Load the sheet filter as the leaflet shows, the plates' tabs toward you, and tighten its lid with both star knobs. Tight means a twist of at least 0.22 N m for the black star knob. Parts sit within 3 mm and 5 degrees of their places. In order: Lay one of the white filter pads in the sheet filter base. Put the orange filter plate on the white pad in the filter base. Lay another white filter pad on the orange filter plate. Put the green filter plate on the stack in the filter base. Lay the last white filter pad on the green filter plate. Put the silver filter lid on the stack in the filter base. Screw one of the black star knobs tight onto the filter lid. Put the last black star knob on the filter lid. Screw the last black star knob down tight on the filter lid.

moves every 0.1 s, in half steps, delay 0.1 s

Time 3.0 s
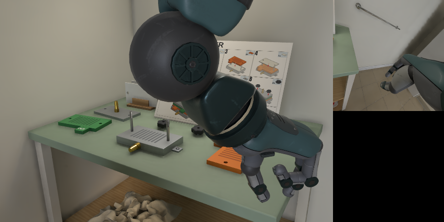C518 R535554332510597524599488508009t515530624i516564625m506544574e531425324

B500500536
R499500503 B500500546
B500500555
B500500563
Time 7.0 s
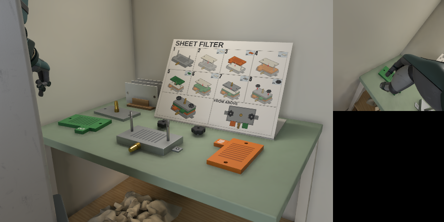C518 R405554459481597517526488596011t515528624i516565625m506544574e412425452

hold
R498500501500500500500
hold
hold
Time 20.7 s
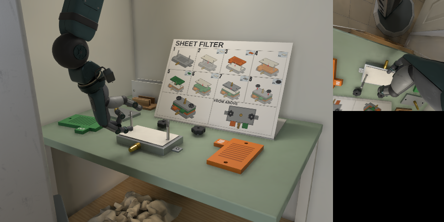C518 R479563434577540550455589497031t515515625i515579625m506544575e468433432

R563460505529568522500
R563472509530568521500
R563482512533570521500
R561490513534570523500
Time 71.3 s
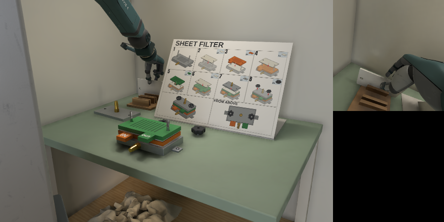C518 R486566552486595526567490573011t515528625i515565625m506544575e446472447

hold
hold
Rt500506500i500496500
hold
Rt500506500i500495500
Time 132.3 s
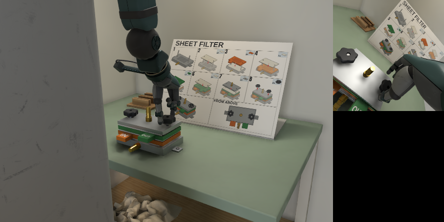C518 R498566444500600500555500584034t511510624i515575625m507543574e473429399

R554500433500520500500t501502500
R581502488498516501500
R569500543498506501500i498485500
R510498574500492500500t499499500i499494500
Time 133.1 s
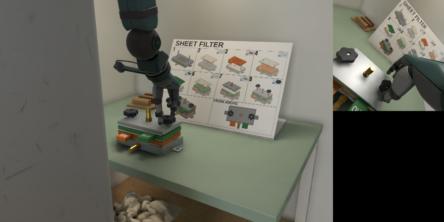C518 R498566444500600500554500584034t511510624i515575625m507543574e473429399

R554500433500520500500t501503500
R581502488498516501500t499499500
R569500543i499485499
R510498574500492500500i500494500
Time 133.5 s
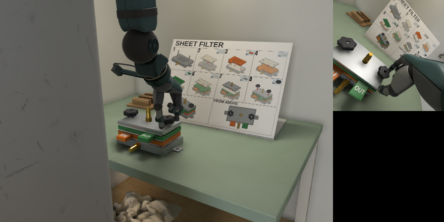C518 R503567434500600500561500579028t516519624i515580625m507543574e478428395

R449500564500482500500i500499500
R420500509502484499500t508506501
R434498454t514516501i500502500
R495502422500510500500t506510500
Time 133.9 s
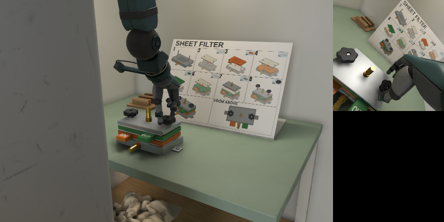C518 R498567444500600500555500584034t512510624i515575625m507543574e473429399

R554500433501520502500t501503500
R581502488t498499500
R569500543i499485500
R510500574500492500500i500494500
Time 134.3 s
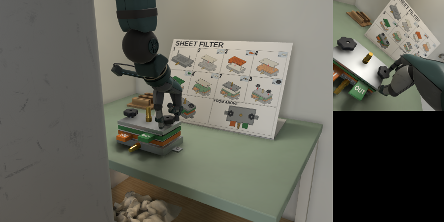C518 R503567434500600500561500579028t516519624i515580625m507543574e478428395

R449500564500482500500i500499500
R420498509502484499500t508506501
R434498454502496499500t515516501
R495502422500510500500
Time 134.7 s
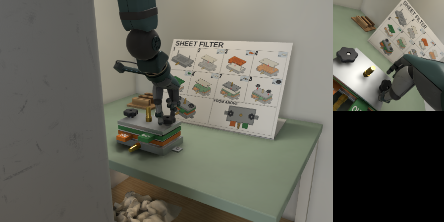C518 R498567444500600500554500584035t511510624i515575625m507543574e473429399

R554500433500520500500t501503500
R581502488t498499500
R575500537498508501500i499485499
R548500548500502500500i500495500
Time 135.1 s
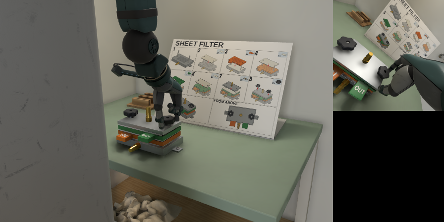C518 R503567434500600500561500579028t516519624i515580626m507543574e478428395

R520500523i500499500
R505498504
R500498500i500501500
R492500505500498500500t503503500
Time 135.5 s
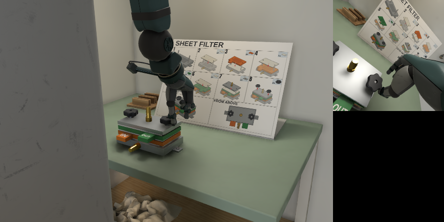C518 R509567440500600500562500579029t513515624i515575625m507543574e479430395

R462500530500490500500t503503500i500501500
R430500543500482500500
R415500505502486499500t513505501
R430498455502496499500t520515502
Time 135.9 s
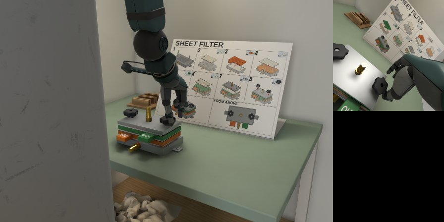C518 R503567443500600499556501583038t498506622i515576625m507543574e475430398

R495502422500510500500t511512500
R558500431501520502500t501502500
R582502487499518503500t498498500
R568502542498506501500t496497500i498485500
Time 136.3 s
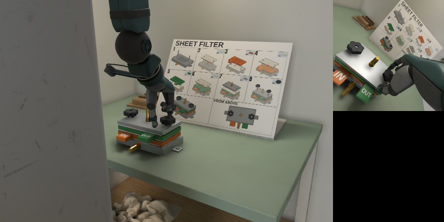C518 R499567435501600501559499581030t519520624i517589626m507543574e476428396

R507500569499490498500i499494500
R443500556499482498500i500499500
R424498511500486500500t507506500
R444498469t511513501
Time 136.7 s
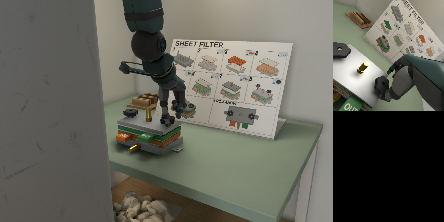C518 R502567443500600499556500583038t506506624i515575625m507543574e475430398

R503500438501510502500i500501500
R558500438501520502500t501502500
R573502481500516500500t499499500
R554502527i499491500
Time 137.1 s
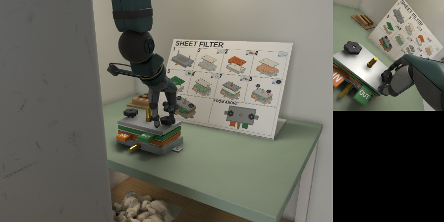C518 R500567435500600500560500580030t517519625i516584626m507543574e476428396

R496500560500490500500i500497500
R444500560500482500500i500499500
R428498518500484500500t505504500i500501500
R449498473502494499500t509512500
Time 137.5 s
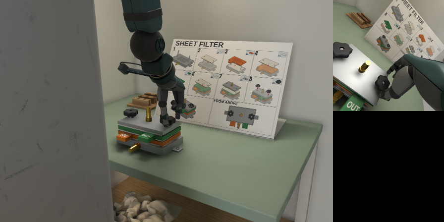C518 R501567443500600500557501582037t508507624i515575626m507543574e475430398

R506500439500510500500
R558500438501520502500t501502500
R571502480500516500500t499499500
R554502527500506500500i499492499
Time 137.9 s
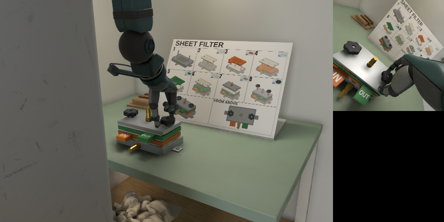C518 R500567435500600500560500580030t516519624i516583626m507543574e476428396

R496500560500490500500
R444500560500482500500i500499500
R428498518500484500500
R446498473502496499500t515510501i500501500
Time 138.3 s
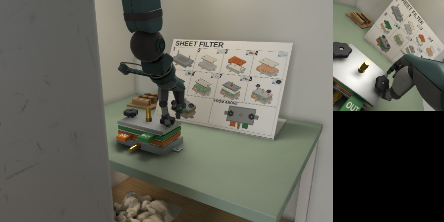C518 R502568443500600500557500582036t503509623i515576625m507543574e475430398

R506500439500510500500t507507500
R558500438500520500500t501502500
R572500479498516501500
R556502521i499492499
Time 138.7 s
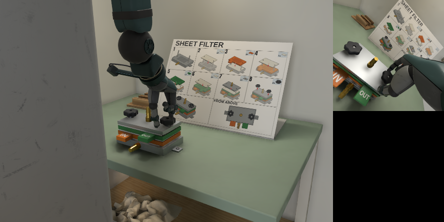C518 R500567436500600501559499581030t517518624i516583626m507543574e476428396

R507500533500496500500i500497500
R462500515499490498500i500499500
R458498501496482493500
R479496501494476487500
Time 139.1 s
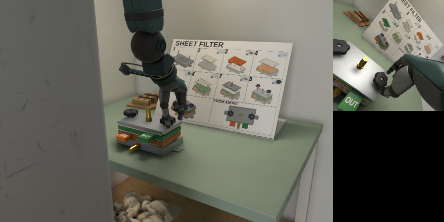C518 R503568439500600500559500581028t513517624i515576625m507543574e477429397

R492498503492474484500
R497500502492474484500
R496502501491474482500
R496500501491472482500
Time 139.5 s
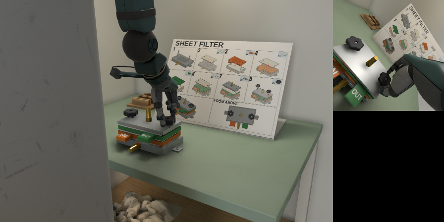C518 R501567439511599496544499590027t515517624i515576625m507543574e475429398

R496500501492472481500
R496500501495476482500
R496502501497484488500
hold
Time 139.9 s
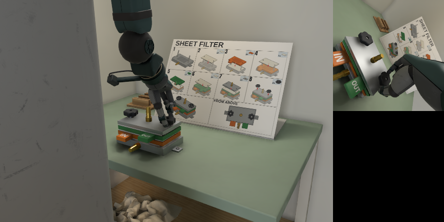C518 R500567439525597494526500597027t515517624i515576625m507543574e474429399

R500500500
hold
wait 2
Rt500505500i500496500
hold
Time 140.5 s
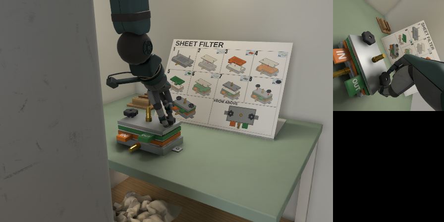C518 R500567439527596494523500597027t515517624i515576625m507543574e473429399

Ri500496500
Rt500499500i500501500
Rt500508499i501492499m500500499
Rt501517496i502483496m500500497
Rt502524494i503477494
R500500500501502502500m500500497
R502500499502508506500t502523494i503477494m500500497
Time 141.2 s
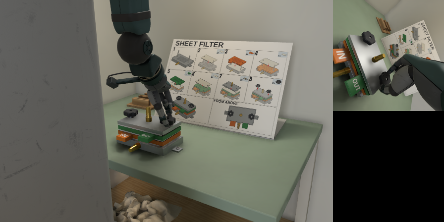C518 R500567439527596494523500597020t515522624i515571625m507543571e473429399

R502500499503516512500m500500497
R504500499506524517500m500500497
R506500498507532522500t504523494m500500497
R506500498510536522500
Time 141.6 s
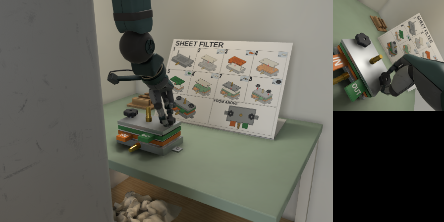C518 R500567439517598494536499593020t512522624i516571625m507543568e474429398

R507500496511536524500t507524494m500500497
R507500496513536523500
R507500496514538522500t510524494m500501498
R507500493516538521500
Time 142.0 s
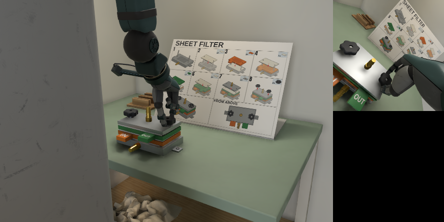C518 R500567439500600500558500582020t509522624i516570625m507543565e475429397

R507502493518536520500
R505502492518536517500t512524493i501478493m500501499
R505502492518536517500
R505502492517530515500t514524493
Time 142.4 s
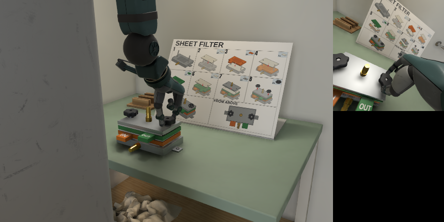C518 R500567439489598514576499564020t509523624i516571625m507545563e477430397

R505502492514522510500
R504502495508514505500
R503500498502506503500t516523494i503478494
hold
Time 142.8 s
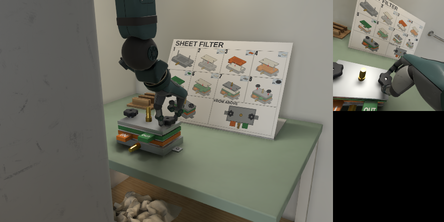C518 R501567438485596524584500554020t509523623i515571625m507545563e478431397

hold
hold
R498500501500500500500
Rt517523494
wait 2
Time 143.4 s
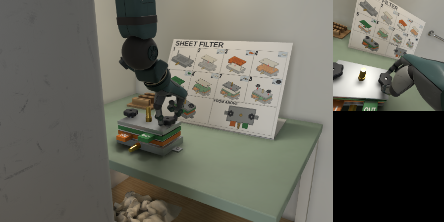C518 R501567438485596524584500554020t510523623i516572625m507545563e478431397

Rt513520495i502481495
Rt506508499i500492498
Rt500499500i500501500
Rt501497500i500502500
Rt501495500i500504500
Rt504492501i500506500m500499504
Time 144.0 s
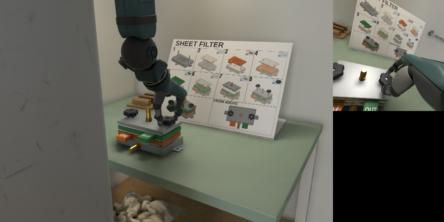C518 R500567439485596524584500554023t508522623i515574626m507545563e478431397

R503500498t504494501m500500506
Rt504496501i500502500m500500506
Rt503499500m500500506
R502486499t502500500i500499500m500499505
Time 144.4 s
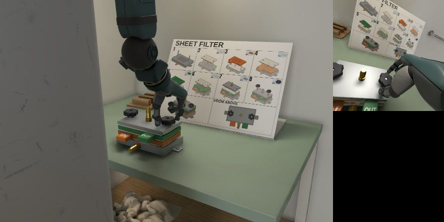C518 R501567438485596523584500554032t513515624i515580626m507545568e478431397

R502466499i500499500m500499504
R496434493493488493500
R487406487486472485500
R482382483477460479500
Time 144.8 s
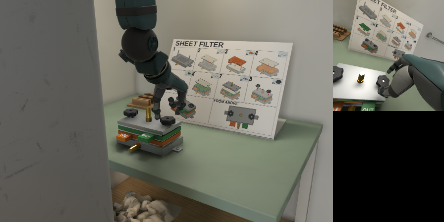C518 R501561438486597522583500556031t514515624i515579626m507544573e476424394

R478374481476454478500
R480394484478460481500
R485426488484472487500
R491462494491484494500
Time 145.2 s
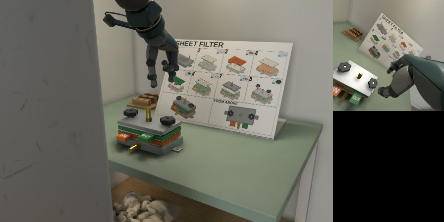C518 R497537433497600504564499577031t514515624i515579626m507544574e465403382

hold
hold
hold
hold
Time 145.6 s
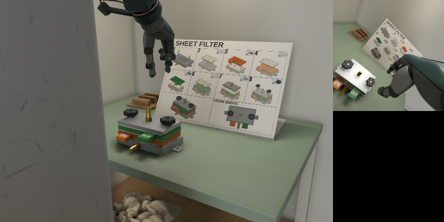C518 R497532432500600500558500581031t514515624i515579626m507544574e462399378

hold
hold
hold
hold
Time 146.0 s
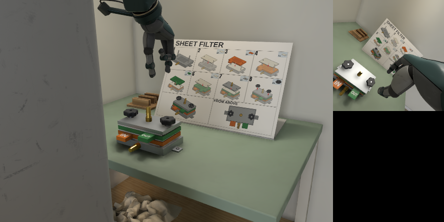C518 R496532432500600500558500581031t514515624i515579626m507544574e462399378

hold
hold
hold
hold
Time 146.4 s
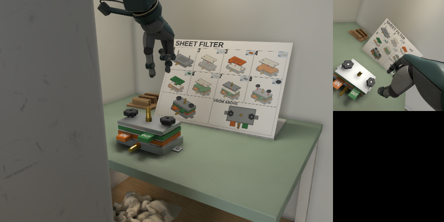C518 R496532432500600500558500581031t514515624i515579626m507544574e462399378

done
